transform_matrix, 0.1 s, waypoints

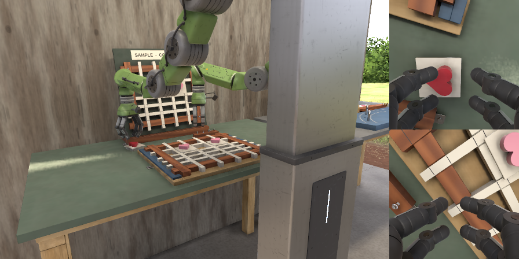R 513 -20 946, -1 1 -100, -85 53 2, 12, tips 19 -14 146, 18 15 146, -18 14 146, -18 -14 146. L 609 292 916, -1 0 -100, -26 97 1, 36, tips 19 26 146, 18 -26 147, -18 -26 147, -18 26 147. Base. Camera -524 587 1210, 85 -47 -24, -50 -87 -3
right matrix: -0.529 -0.849 -0.010 0.513 -0.849 0.529 0.013 -0.020 -0.006 0.015 -1.000 0.946; gripper: 0.012; thumb: 0.019 -0.014 0.146; index: 0.018 0.015 0.146; middle: -0.018 0.014 0.146; ring: -0.018 -0.014 0.146
left matrix: -0.965 -0.261 -0.012 0.609 -0.261 0.965 0.003 0.292 0.011 0.006 -1.000 0.916; gripper: 0.036; thumb: 0.019 0.026 0.146; index: 0.018 -0.026 0.147; middle: -0.018 -0.026 0.147; ring: -0.018 0.026 0.147
base: 0.000 0.000 0.000

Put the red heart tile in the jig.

right matrix: -0.800 -0.600 0.001 0.585 -0.600 0.800 0.007 -0.112 -0.005 0.005 -1.000 0.958; gripper: 0.014; thumb: 0.019 -0.015 0.147; index: 0.018 0.015 0.147; middle: -0.018 0.015 0.147; ring: -0.018 -0.015 0.147
left matrix: -0.963 -0.269 0.004 0.626 -0.269 0.963 0.000 0.281 -0.003 -0.001 -1.000 0.902
base: 0.000 -0.001 0.000
